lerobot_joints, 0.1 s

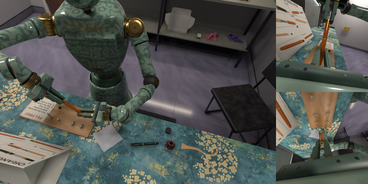R joints 116 38 -88 97 -88 77 -53, 565 -63 958, 5 56 -82, -100 5 -3, 13. L joints 57 24 -39 83 -82 74 -94, 570 5 864, -5 -99 -9, -100 5 -2, 13. Torso joints 174. Base. Camera 969 280 1563, -62 0 -79, -4 100 3
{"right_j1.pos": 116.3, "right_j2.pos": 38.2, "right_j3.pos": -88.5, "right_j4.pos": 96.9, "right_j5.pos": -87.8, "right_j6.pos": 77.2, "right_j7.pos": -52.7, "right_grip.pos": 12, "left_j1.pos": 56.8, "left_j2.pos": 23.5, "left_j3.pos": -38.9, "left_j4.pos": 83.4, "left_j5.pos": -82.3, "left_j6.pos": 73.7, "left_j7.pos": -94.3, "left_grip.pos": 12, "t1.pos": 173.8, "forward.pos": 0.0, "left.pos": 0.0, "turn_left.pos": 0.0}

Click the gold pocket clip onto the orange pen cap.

{"right_j1.pos": 115.7, "right_j2.pos": 38.0, "right_j3.pos": -88.4, "right_j4.pos": 96.7, "right_j5.pos": -87.6, "right_j6.pos": 76.8, "right_j7.pos": -52.6, "right_grip.pos": 0, "left_j1.pos": 56.8, "left_j2.pos": 23.5, "left_j3.pos": -38.9, "left_j4.pos": 83.4, "left_j5.pos": -82.2, "left_j6.pos": 73.7, "left_j7.pos": -94.3, "left_grip.pos": 0, "t1.pos": 173.8, "forward.pos": 0.0, "left.pos": 0.0, "turn_left.pos": 0.0}
